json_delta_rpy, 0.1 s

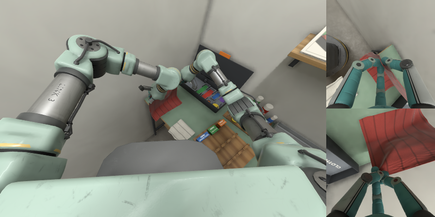R 643 -133 969, 28 41 -87, 10 89 45, 17, tips 0 14 138, -21 6 135, -1 -14 140. L 521 42 970, 29 41 -87, 75 47 47, 0, tips 0 10 144, 3 -4 142, -7 -4 143. Base. Head -3 56. Camera 99 -5 1491, 55 -3 -83, -5 -100 0

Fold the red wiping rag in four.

{"right": {"position": {"x": 4.3, "y": 3.1, "z": -4.3}, "grip": 0.29}, "left": {"position": {"x": 4.6, "y": 3.2, "z": -4.4}, "grip": 0.14}}
